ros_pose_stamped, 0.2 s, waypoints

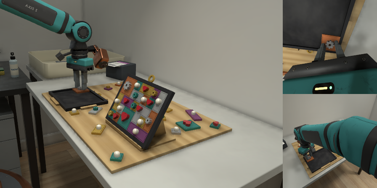R 528 -66 37, 0 0 -100, -18 98 0, 30. Camera -31 -959 354, 68 66 -32, 70 -71 3
pose: {position: {x: 0.5277, y: -0.0662, z: 0.0373}, orientation: {x: 0.091, y: -0.996, z: 0.000, w: 0.000}}
gripper: {position: 0.0302}

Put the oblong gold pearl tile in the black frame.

pose: {position: {x: 0.5275, y: -0.0656, z: 0.0461}, orientation: {x: 0.095, y: -0.995, z: 0.000, w: -0.001}}
